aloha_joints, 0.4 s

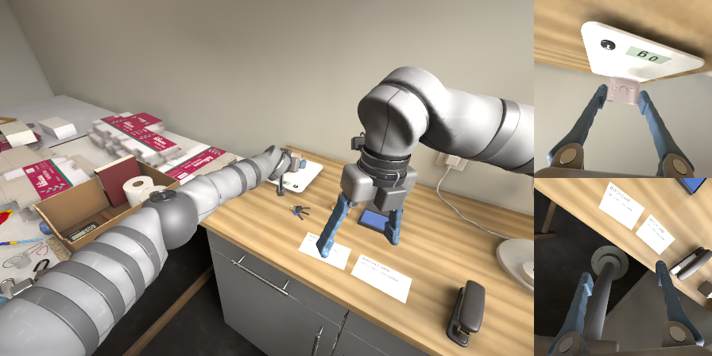R joints 101 40 -81 117 -119 124 20, 425 -136 1091, 0 0 -100, 28 -96 0, 124. L joints 79 -1 -88 33 -142 30 -146, 895 -26 976, 84 -26 -48, 30 95 0, 61. Camera 108 7 1445, 82 7 -57, 8 -100 0
[1.375, -0.024, -1.532, 0.577, -2.486, 0.527, -2.542, 0.49, 1.756, 0.690, -1.419, 2.047, -2.078, 2.170, 0.348, 1.00]

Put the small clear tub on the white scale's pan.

[1.376, -0.036, -1.537, 0.552, -2.476, 0.516, -2.546, 0.47, 1.755, 0.692, -1.418, 2.047, -2.077, 2.169, 0.348, 1.00]
